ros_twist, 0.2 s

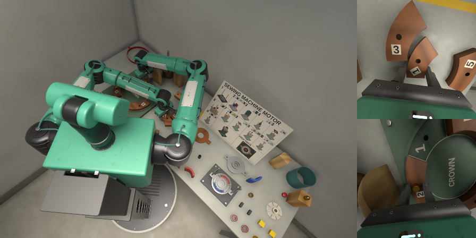R 638 2 56, 1 1 -100, -73 68 0, 33. L 399 -154 20, 0 0 -100, -76 65 0, 48. Base. Camera -146 -245 1015, 47 0 -88, 8 -100 4

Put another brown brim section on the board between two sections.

right_twist: {linear: {x: 0.001, y: -0.007, z: 0.032}, angular: {x: 0.00, y: 0.00, z: 0.00}}
right_gripper: {position: 0.033}
left_twist: {linear: {x: -0.001, y: 0.004, z: 0.000}, angular: {x: 0.00, y: 0.00, z: 0.00}}
left_gripper: {position: 0.038}
cmd_vel: {linear: {x: 0.000, y: 0.000}, angular: {z: 0.00}}
